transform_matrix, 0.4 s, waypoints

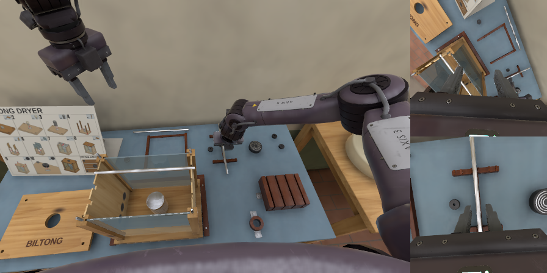R 568 -121 67, 34 0 -94, 1 -100 0, 26. L 495 223 444, 0 0 -100, 82 -57 0, 59. Base. Head -4 54. Camera 130 -5 742, 58 -4 -81, -7 -100 0
right matrix: 0.941 0.012 0.338 0.568 0.011 -1.000 0.004 -0.121 0.338 0.000 -0.941 0.067; gripper: 0.026
left matrix: 0.569 0.822 0.001 0.495 0.822 -0.569 -0.001 0.223 0.000 0.002 -1.000 0.444; gripper: 0.059
base: 0.000 0.000 0.000
head: -0.068 0.942

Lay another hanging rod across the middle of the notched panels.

right matrix: 0.940 0.024 0.342 0.582 0.022 -1.000 0.008 -0.118 0.342 0.000 -0.940 0.029
left matrix: 0.569 0.822 0.000 0.495 0.822 -0.569 -0.001 0.224 -0.001 0.001 -1.000 0.444
